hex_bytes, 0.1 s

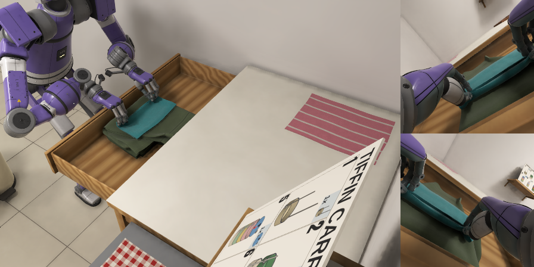R -335 971 1134, 32 92 -22, 76 -39 -52, 0, tips 15 43 123, 17 59 126, 3 55 125, -12 49 122. L -239 973 1275, 32 92 -22, -76 39 52, 0, tips 17 -45 122, 21 -60 126, 4 -58 125, -12 -52 122. Base. Camera 1744, -2 68 73, 100 3 0

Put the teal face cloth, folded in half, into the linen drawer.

7FD7E87FB800800800FFF8008008008008008008008008008008008007FC8177FA800800800FFF800800800800800800800800800800800800800800800
